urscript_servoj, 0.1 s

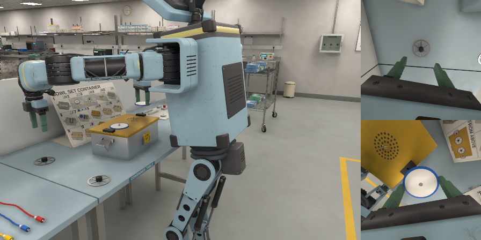R joints 110 30 -107 113 93 -76 13, 389 -105 190, 0 0 -100, 93 -38 0, 88. L joints 98 46 -99 67 94 -80 -77, 559 392 159, 0 -2 -100, -99 13 0, 70. Torso joints 508. Base. Camera -481 1047 510, 46 -84 -28, -88 -48 1
servoj([1.9155, 0.5251, -1.8685, 1.9664, 1.6293, -1.3244, 0.2286]) # right
rq_move(51) # right
servoj([1.7142, 0.8098, -1.7263, 1.1660, 1.6379, -1.3915, -1.3513]) # left
rq_move(93) # left
set_torso([0.508])
set_base([0.000, 0.000, 0.0000])

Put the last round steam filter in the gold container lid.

servoj([1.8924, 0.3765, -1.8309, 1.9164, 1.6353, -1.3324, 0.3303]) # right
rq_move(57) # right
servoj([1.7136, 0.8102, -1.7268, 1.1668, 1.6379, -1.3911, -1.3508]) # left
rq_move(92) # left
set_base([0.000, 0.000, -0.0001])
